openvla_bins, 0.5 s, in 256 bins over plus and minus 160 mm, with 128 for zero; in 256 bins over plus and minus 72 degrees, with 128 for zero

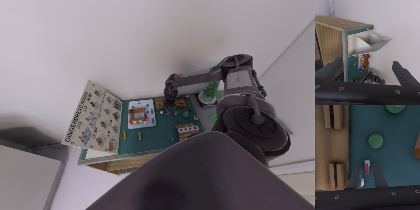R 84 49 809, 0 62 79, 31 75 -59, 24. L -475 355 164, 3 -38 93, -9 -92 -37, 110. Base. Head -38 52. Camera 713, 0 -61 -79

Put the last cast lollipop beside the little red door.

128 128 129 128 128 128 0 128 128 128 128 128 128 255 128 128 128 128 128
